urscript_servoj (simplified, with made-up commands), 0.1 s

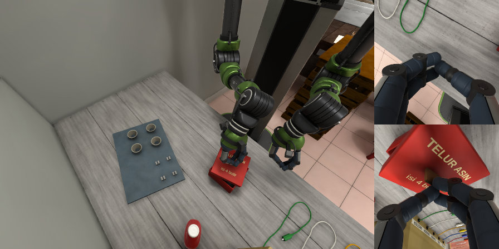R joints -39 6 104 -30 -83 -109, 486 58 129, 10 26 -96, -86 50 5, 0, tips 0 -5 143, 12 4 145, -12 2 144. L joints -6 -16 129 17 -96 103, 399 209 135, 19 36 -91, 17 -93 -33, 0, tips 0 6 145, 12 -3 146, -12 -3 146. Torso joints 576. Base. Camera 795 69 702, -49 -34 -80, -57 82 0
right: servoj([-0.6732, 0.1062, 1.8208, -0.5195, -1.4486, -1.8972])
right: rq_move(255)
right: set_thumb([0.000, -0.005, 0.143])
right: set_index([0.012, 0.004, 0.145])
right: set_middle([-0.012, 0.002, 0.144])
left: servoj([-0.0994, -0.2733, 2.2519, 0.3012, -1.6696, 1.7956])
left: rq_move(255)
left: set_thumb([0.000, 0.006, 0.145])
left: set_index([0.012, -0.003, 0.146])
left: set_middle([-0.012, -0.003, 0.146])
set_torso([0.576])
set_base([0.000, 0.000, 0.0000])

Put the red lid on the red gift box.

right: servoj([-0.6695, 0.0537, 1.8433, -0.5200, -1.3624, -1.8480])
right: set_thumb([0.000, -0.001, 0.141])
right: set_index([0.012, 0.000, 0.143])
right: set_middle([-0.012, 0.000, 0.144])
left: servoj([-0.0988, -0.2725, 2.2508, 0.3013, -1.6693, 1.7950])
left: rq_move(254)
left: set_thumb([0.000, 0.004, 0.144])
left: set_index([0.012, -0.001, 0.145])
left: set_middle([-0.012, -0.002, 0.145])
set_base([0.000, 0.000, -0.0001])
